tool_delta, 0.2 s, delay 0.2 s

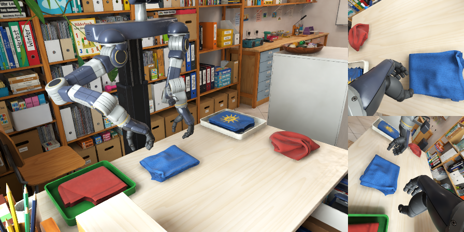R -163 522 957, -1 100 0, 94 1 35, 41, tips 15 19 125, 21 75 126, 4 74 125, -13 75 122, -28 77 109. L -2 576 1173, -44 89 14, -84 -46 29, 42, tips 15 -18 124, 21 -75 125, 4 -76 126, -12 -76 122, -28 -78 109. Base. Camera 717, -2 38 92, 100 5 0

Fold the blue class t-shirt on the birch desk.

R501498491500500503499t500499499i500500500m500500500r500500500l500500500 L486478508493513475501t500500500i500500500m500500500r500500500l500501500 B500500500
